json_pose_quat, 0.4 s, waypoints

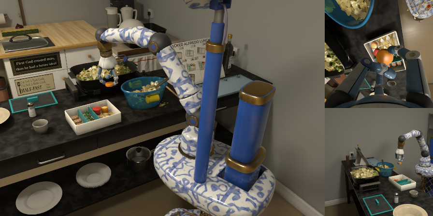R 603 1 1053, 4 -15 -99, -34 93 -16, 48, tips 0 29 102, 27 17 146, -30 19 147. Base. Camera -474 915 1690, 54 -68 -50, -77 -64 2
{"arm": {"position": [0.603, 0.001, 1.053], "rotation": [0.006, -0.172, 0.982, -0.079], "gripper": 0.048, "thumb": [0.000, 0.029, 0.102], "index": [0.027, 0.017, 0.146], "middle": [-0.030, 0.019, 0.147]}, "base": [0.000, 0.000, 0.000]}

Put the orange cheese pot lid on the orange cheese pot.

{"arm": {"position": [0.667, -0.011, 0.940], "rotation": [0.009, -0.192, 0.978, -0.080], "gripper": 0.033, "index": [0.021, 0.016, 0.145], "middle": [-0.024, 0.018, 0.146]}, "base": [0.000, 0.000, -0.001]}
